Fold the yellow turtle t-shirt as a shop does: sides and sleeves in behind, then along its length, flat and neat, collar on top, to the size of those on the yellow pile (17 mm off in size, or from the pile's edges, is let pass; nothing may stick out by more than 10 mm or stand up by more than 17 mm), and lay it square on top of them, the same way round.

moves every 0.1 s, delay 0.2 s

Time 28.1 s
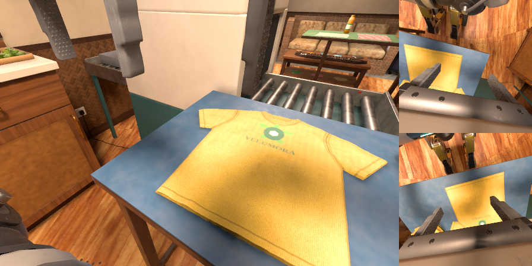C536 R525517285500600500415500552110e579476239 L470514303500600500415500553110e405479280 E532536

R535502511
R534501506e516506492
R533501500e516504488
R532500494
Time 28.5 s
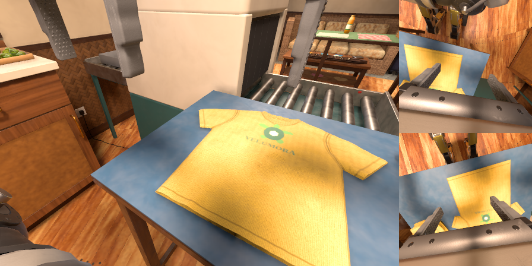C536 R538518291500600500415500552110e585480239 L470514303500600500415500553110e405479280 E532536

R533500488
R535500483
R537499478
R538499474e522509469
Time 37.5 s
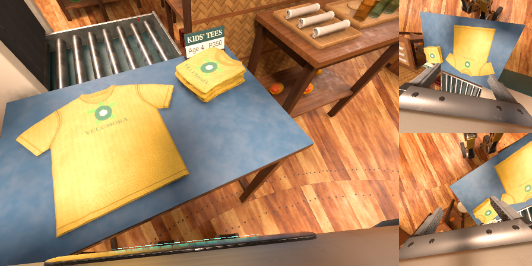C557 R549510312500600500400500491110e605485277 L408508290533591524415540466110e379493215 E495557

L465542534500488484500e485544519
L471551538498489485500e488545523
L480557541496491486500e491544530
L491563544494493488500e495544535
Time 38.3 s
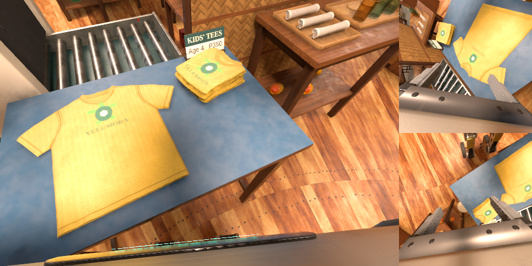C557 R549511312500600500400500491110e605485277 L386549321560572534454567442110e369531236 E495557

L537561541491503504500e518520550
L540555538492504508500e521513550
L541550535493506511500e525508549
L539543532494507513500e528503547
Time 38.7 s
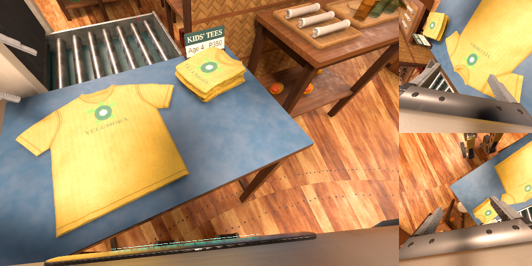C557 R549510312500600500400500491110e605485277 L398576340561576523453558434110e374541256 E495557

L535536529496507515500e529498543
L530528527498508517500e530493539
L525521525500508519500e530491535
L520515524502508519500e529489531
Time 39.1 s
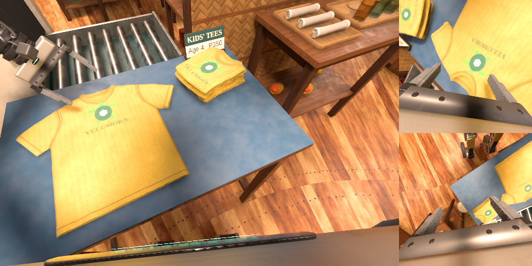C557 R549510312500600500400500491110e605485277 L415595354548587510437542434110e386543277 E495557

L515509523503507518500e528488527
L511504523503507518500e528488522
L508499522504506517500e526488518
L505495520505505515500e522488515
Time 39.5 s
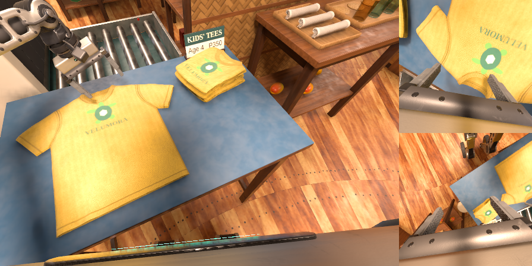C557 R549510312500600500400500491110e605485277 L424602365523597506421523443110e399539291 E495557

L503493517505505513500e519488513
L502493515504504511500e517490510
L502493512503503508500
L501495508503502506500
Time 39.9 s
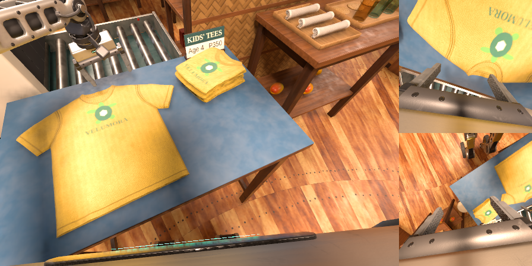C557 R549510312500600500400500491110e605485277 L426601373501599511413507451110e409534298 E495557

L500497505502501504500
hold
hold
hold
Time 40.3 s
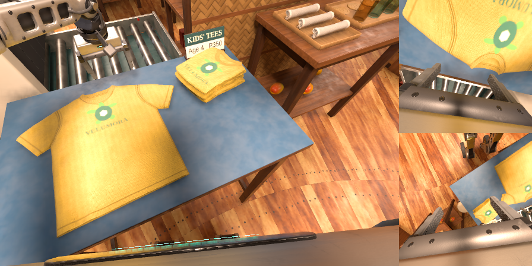C557 R549511312500600500400500491110e605485277 L427599377492598516411500454110e413532300 E495557

R494505502500504500500
R488509504500507500497 L500501500500500500497
R484512505500509500500 L500502500
R483513505500510500496 L500502500
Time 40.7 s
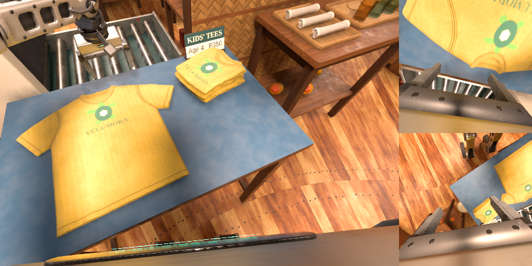C557 R548512312500600500400500495110e604485278 L427599377492598516411500454110e413532300 E495557

R482514505500511500500 L501502500
R481515505500512500500 L500502500500500500496
R480516505500513500500 L500502500
R479517505500513500495e487494506 L500502500500500500497
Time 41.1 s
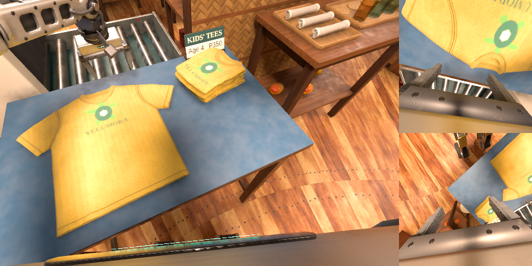C557 R541517314500600500400500508105e601483280 L427599377492598516411500454107e413532300 E495557

R479518505500514501500 L500502500
R478517505501514501500 L500502500
R478518504500515500500 L500502500
R478519504500516500495 L500503500500500500495
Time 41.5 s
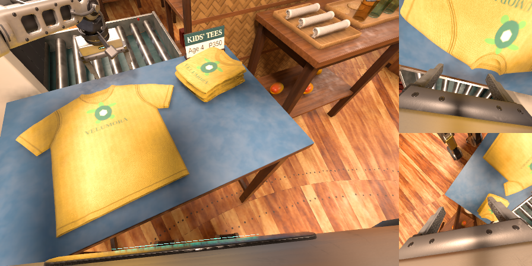C557 R533524316500600500404500527100e596481284 L427600377492598516411500454100e414533300 E495557

R477520504500516500500 L500503500
R478520503500516500497 L500503500500500500497
R478520502500517500500e482494507 L500503500
R479521501500518501497 L500502500500500500497
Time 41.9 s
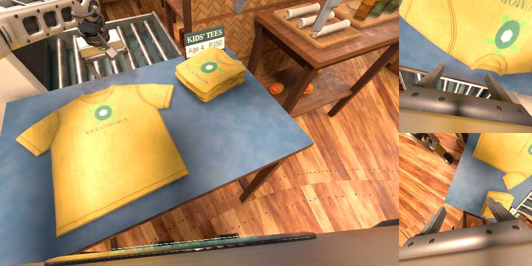C557 R523532318501600500413501549095e588479288 L427601377492598516411500454095e414533300 E495557

R479520500501518501500 L500502500
R480521499501518500497 L500503500500500500497
R481521498500518500500 L500503500
R482520497500518500497 L500503500500500500497
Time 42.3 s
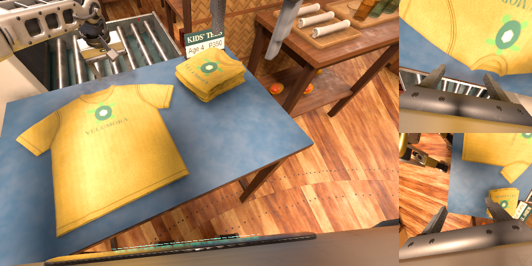C557 R514541318500600500428500570089e580478292 L427602377492598516411500454089e414534300 E495557

R483520496500519500500e480496503 L500503500
R484520495500519500497e480495502 L500503500500500500497
R485518494500519501500 L500503500
R485518493500519501497 L500503500500500500497
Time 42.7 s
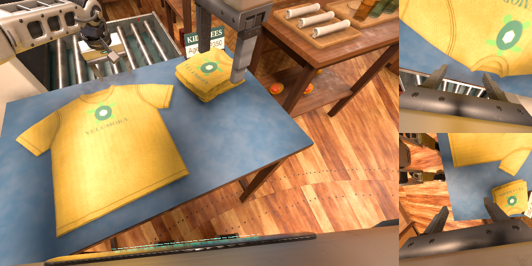C557 R505551317501600500453500588080e569476294 L427604377492598516411500454080e414534300 E495557

R486518492500519500500 L500503500
R486518491500519500497 L500503500500500500496
R487518490500519500500 L500503500
R488518489500519500497 L500503500
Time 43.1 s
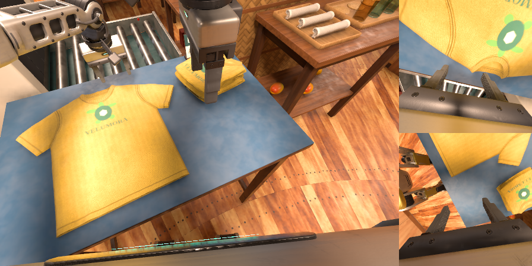C557 R499558314500600500476500597077e563475295 L427605377492598515411500454077e415535300 E495557

R488517489500519500500e478495496 L500503500
R488517489501519500497 L500503499500500500494
R488519489501519500500 L500503499
R489519488500518501497 L500503500
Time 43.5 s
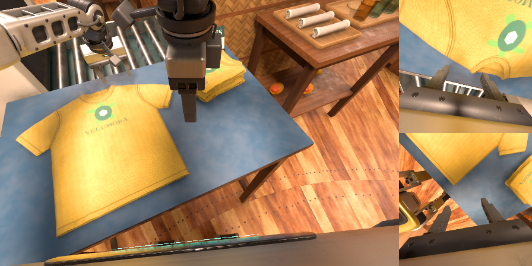C557 R494565310500600500504500600071e554474295 L427606377492598515411500454073e415536300 E495557

R489519489500518501500 L500503501
R488520489500518500500 L500503500500500500495
R488521489500517500500 L500502500
R488521489500517500495 L500502500500500500497
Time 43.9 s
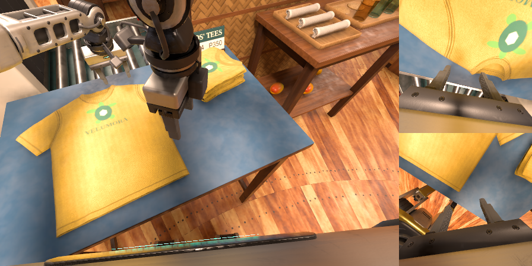C557 R489574305500600500532500595065e544473293 L427607377492598515411500454067e415536300 E495557

R488521490500516500500 L500502500
R488522491500516500500e479511503 L500503500
R488523490500515501500e482515506 L500503500
R488524490500514501495e482516506 L501503500500500500496
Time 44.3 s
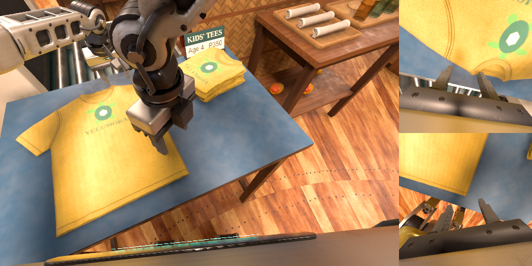C557 R484583300501600500554500584060e533475292 L427608377492598515411500454059e416537300 E495557

R489525490500514500500e482518506
R489523491500513500500e485520509 L500502500
R493515495500508500500e498519514
Re512518519
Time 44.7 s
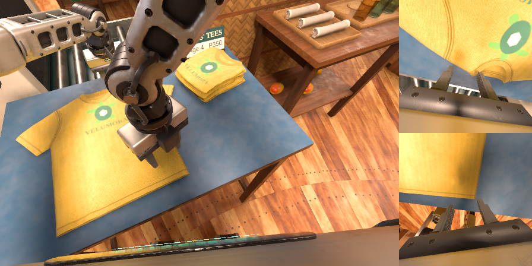C557 R479593296500600500571500570055e525482294 L427609377492598516411500454055e416538300 E495557

Re520519522
Re520522522
Re520525521
Re518529519
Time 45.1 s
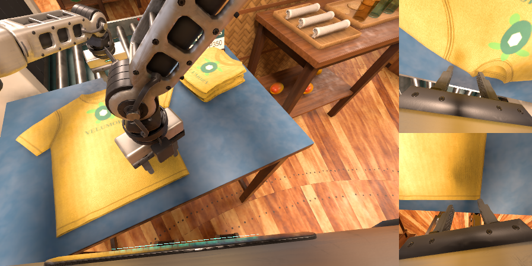C557 R477597295500600500576500565055e527491302 L427610377492598515411500454055e416538300 E495557

Re519532518 L500500500
Re518534516
R500501499500500500497e517536514 L500500500500500500497
R498507497500503500497e508531509
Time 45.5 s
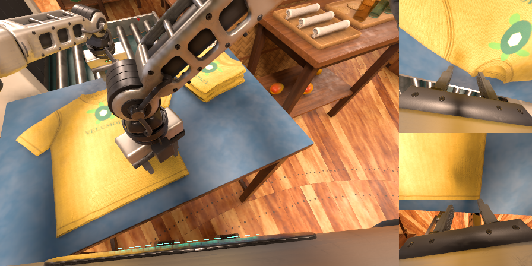C557 R477597295500600500576500565055e536503310 L427610377492598516411500454055e416538300 E495557

R494517494500508500500e494522503 L500501500
R490522492500511500500 L500502500
R490523492500511500500 L500502500
R492522492500510500500 L500502500
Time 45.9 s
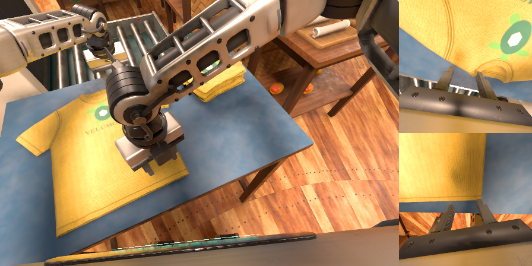C557 R476600294500600500579500561052e538515314 L427610377492598516411500454052e416538300 E495557

R492520493500509500497 L500502500500500500497
R494514495500507500500
hold
hold
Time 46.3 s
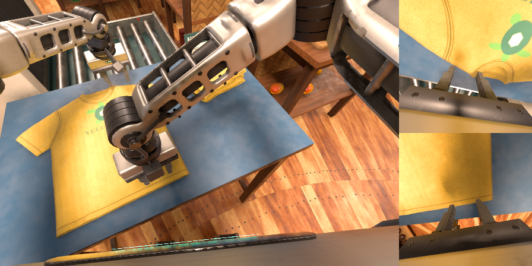C557 R472610290500600500588500548049e532521313 L427611377492598515411500454049e416538300 E495557

hold
hold
R500503500 L500503500
R500506500 L500506500
R500509500 L500508499
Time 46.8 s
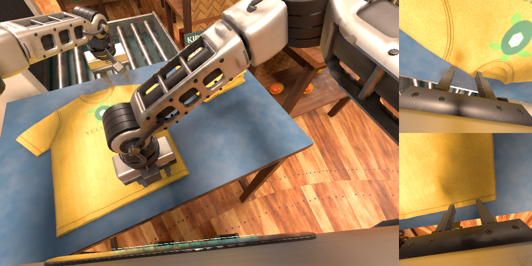C557 R472611290500600500589500545049e531523313 L427611377492598516411500454049e417539300 E495557

R500509501501499500500 L499508499
R500509500 L499508500
R499507500 L500507500
R500504500
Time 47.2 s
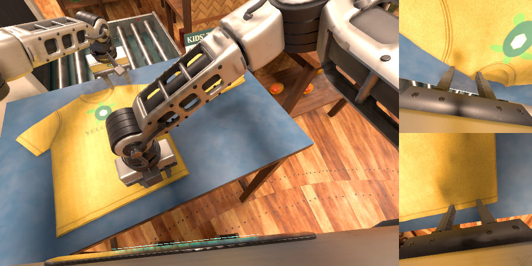C557 R472614290500600500589500546049e530524313 L427614377492598516411500454049e417540300 E495557

hold
L500500500
hold
L500501500
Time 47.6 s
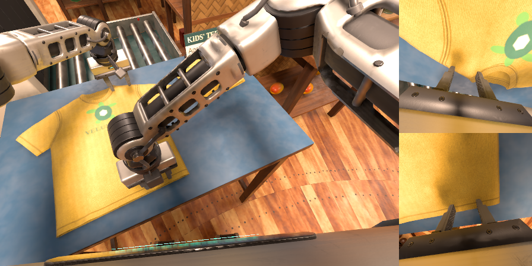C557 R472616290500600500589500546049e530526313 L427616377492598516411500454049e418541300 E495557

R500501501 L500502500
L500503500
R500502500 L500503501
L500503501
R500502500 L500503501
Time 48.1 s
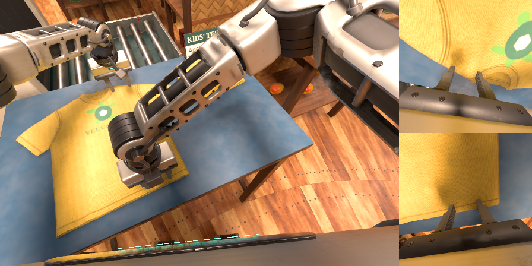C557 R472616290500600500589500546049e530526313 L427617377492598515411500454049e418542300 E495557

R500502500 L500503500
R500502500 L500503500
R500502500 L499503500
R500502500 L499504501
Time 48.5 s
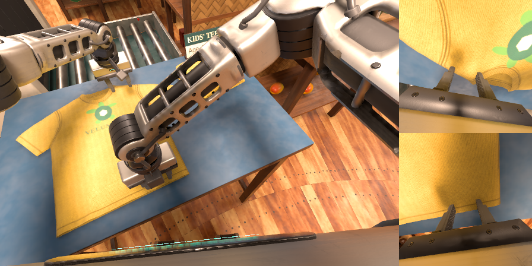C557 R472617290500600500589500546049e530526313 L427618377492598516411500454049e419542301 E495557

L500504501
R499501499 L500503500
R499502500 L500504500
hold
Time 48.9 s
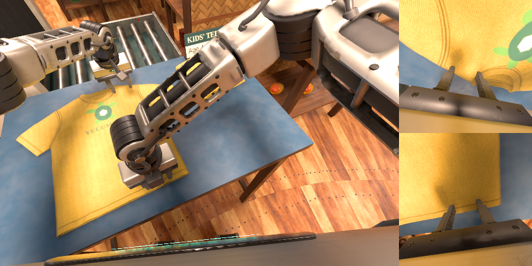C557 R471618290500600501589500546049e529527313 L426619378492598516411500454049e420543301 E495557

R500501500
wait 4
R500501501
R500502501
hold
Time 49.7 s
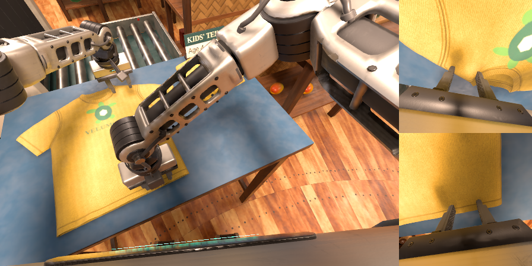C557 R471619290500600500589500546049e529527313 L426619378492598515411500454049e421543301 E495557

hold
R500502500
hold
hold
R500502501500500500495 L500504500500501500494
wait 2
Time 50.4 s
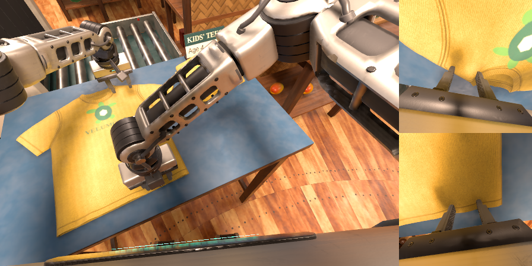C557 R471619290500600501589500546049e529527313 L426619378492598516411500454049e421543301 E495557

L500505500
R500502500500500500494 L500505500500500499495
hold
hold
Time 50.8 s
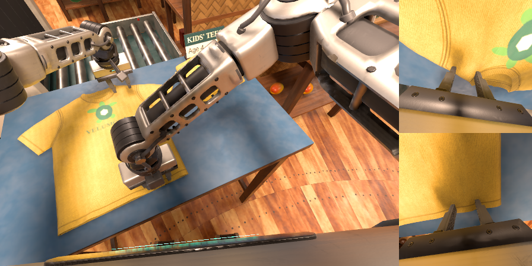C557 R471619290500600501589500546044e529527313 L426619378492598516411500455043e421543301 E495557

hold
R500502500500500500494 L500505500500500500494
hold
L500504500
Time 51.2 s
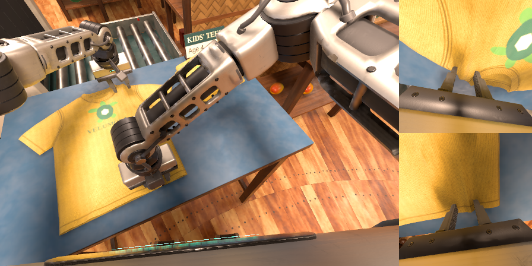C557 R471619290500600501589500546032e529527313 L426619378492598516411500455033e421543301 E495557

hold
R500502501500500500495 L500504500500500500494
hold
hold
hold
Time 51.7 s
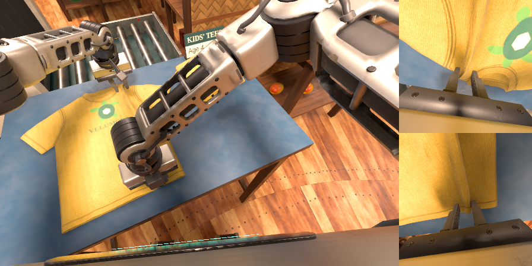C557 R471619290500600501589500546027e529527313 L426619378492598516411500455027e421543301 E495557

R500502501500500500494 L500505500500500500494
hold
hold
hold
R501503500500500500494 L500504499499500499495
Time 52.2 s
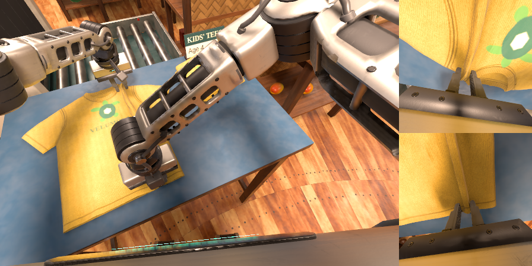C557 R471619290499600501589500546021e529527313 L426619378492598516411500454021e421543301 E495557

hold
L501505500500500500500
R500502500
R500502501499500499495 L501505499500500500494
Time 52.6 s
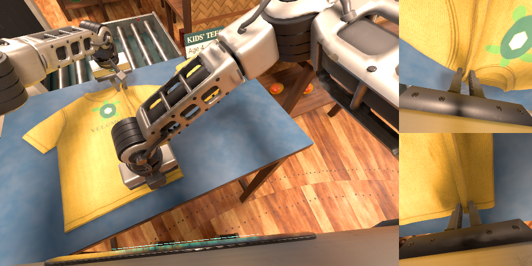C557 R471619290499600501589500546016e530527313 L426619378492599515411500454016e421543301 E495557

hold
R500503500 L500504499
hold
R501502500500500500496 L500505500499500500497
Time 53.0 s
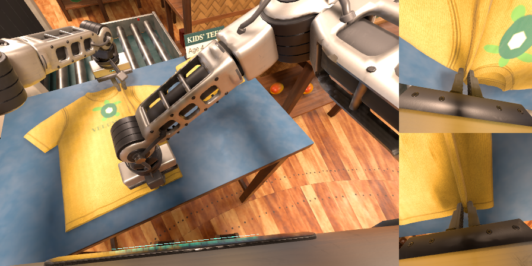C557 R471619290500600500589500546011e529528313 L426619378492598516411500454011e421543301 E495557

hold
L500504499
R500503501
L500504499500500500495
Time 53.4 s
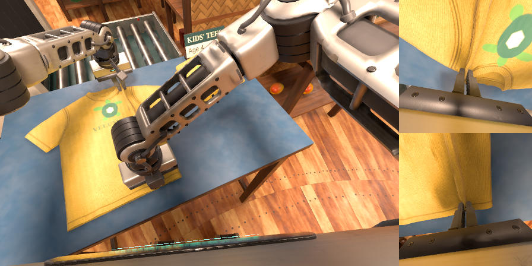C557 R471619290500600500589500546006e529528313 L426619378492599515411500454007e422544301 E495557

hold
hold
R501502500
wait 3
R500503501
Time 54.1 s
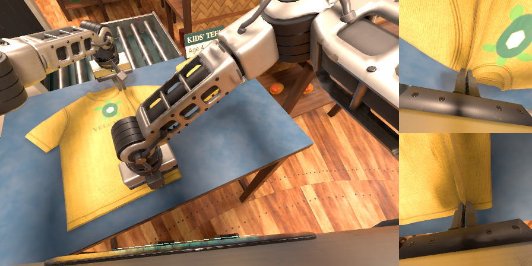C557 R471619290500600500589500546006e530528313 L427619378492598516411500454004e421543301 E495557

L500505500
hold
L500504499
R500502500
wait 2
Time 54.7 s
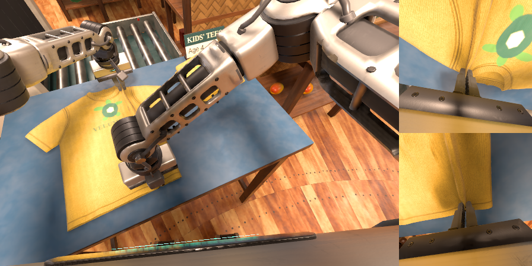C557 R471619290500600500589500546006e529528313 L427619378492598516411500454004e421543301 E495557

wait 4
R500503500 L500505500
hold
L500504499
hold
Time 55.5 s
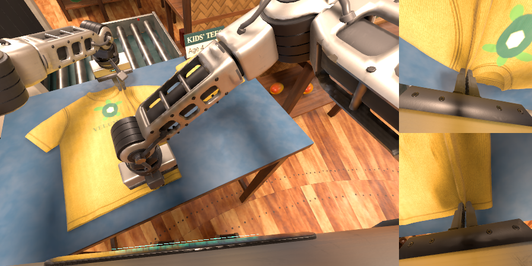C557 R471619290500600500589500546006e529528313 L427619378492598515411500454004e421544301 E495557

R500502500
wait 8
R500503500
hold
hold
R500502500 L500505500
hold
L500504499
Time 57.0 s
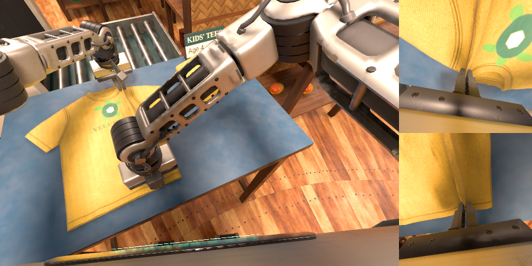C557 R471619290500600500589500546006e529528313 L427619378492598516411500454004e421543301 E495557

hold
R500503500
hold
hold
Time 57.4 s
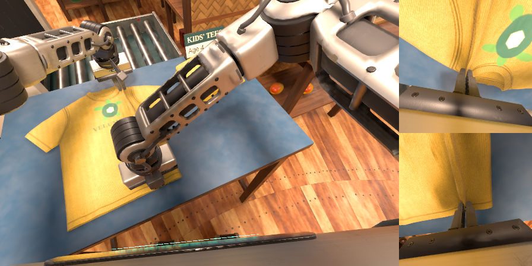C557 R471619290500600500589500546006e529528313 L427619378492598516411500454004e421543301 E495557

hold
R500502500
hold
L500505500
hold
R500503501 L500504499
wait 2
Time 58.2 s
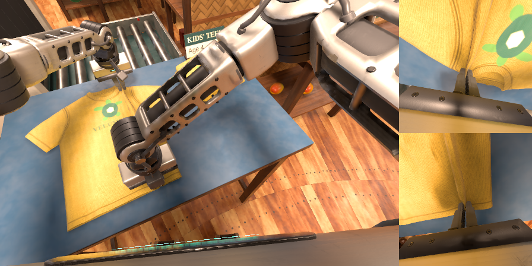C557 R471619290500600500589500546006e529528313 L427619378492598515411500454004e421544301 E495557

hold
L500505500
hold
hold
hold
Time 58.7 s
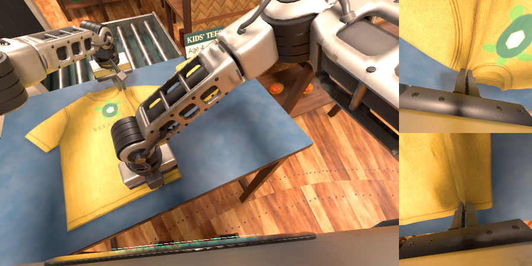C557 R471619290500600500589500546006e529528313 L427619378492598516411500454004e421544301 E495557

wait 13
R500498500 L499500499
R499493500 L498495498
R497488499500501500500 L497489499
R497485498500501500495 L497484499
